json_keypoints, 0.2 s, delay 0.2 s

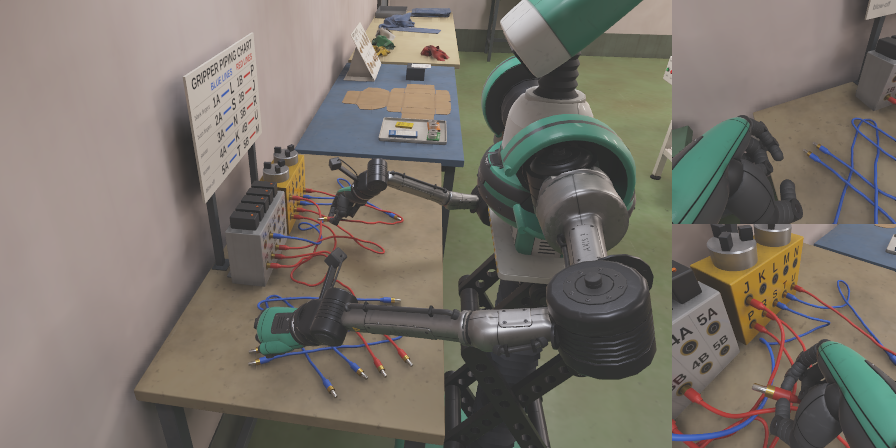R 459 -187 105, 44 26 -86, 26 -95 -15, 1, tips 17 34 106, 19 55 109, 7 45 63, -10 43 56, -22 42 50. L 433 322 180, -1 -49 -87, -100 3 -1, 13, tips 18 -27 106, 17 -67 108, 6 -43 74, -10 -40 66, -22 -39 59. Base. Camera 232 952 818, 16 -84 -53, -98 -18 0
{"right": {"points": [406.0, -217.9, 207.7, 456.3, -176.9, 106.2, 461.7, -197.0, 103.0], "thumb": [16.8, 33.9, 106.4], "index": [18.7, 55.2, 108.6], "middle": [6.8, 44.8, 62.7], "ring": [-10.0, 43.3, 55.9], "little": [-21.8, 41.9, 50.4]}, "left": {"points": [434.3, 381.8, 284.1, 416.7, 322.9, 179.7, 449.8, 321.9, 179.9], "thumb": [17.6, -27.0, 106.0], "index": [17.2, -66.9, 108.0], "middle": [6.3, -43.4, 74.2], "ring": [-9.9, -40.2, 65.8], "little": [-21.7, -39.3, 59.2]}, "base": [0.0, 0.0, 0.000]}

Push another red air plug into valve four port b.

{"right": {"points": [455.2, -186.8, 177.0, 515.2, -156.1, 77.3, 514.7, -175.6, 72.9], "thumb": [20.3, 52.3, 94.8], "index": [23.7, 34.3, 92.6], "middle": [6.8, 44.3, 63.1], "ring": [-9.9, 42.9, 55.8], "little": [-21.3, 41.5, 50.9]}, "left": {"points": [434.3, 381.7, 284.2, 416.4, 322.8, 179.9, 449.9, 321.8, 180.1], "thumb": [17.6, -26.8, 106.3], "index": [17.1, -67.1, 108.1], "middle": [6.2, -43.4, 74.1], "ring": [-9.9, -40.2, 65.6], "little": [-21.5, -39.3, 59.3]}, "base": [0.0, -0.1, 0.000]}
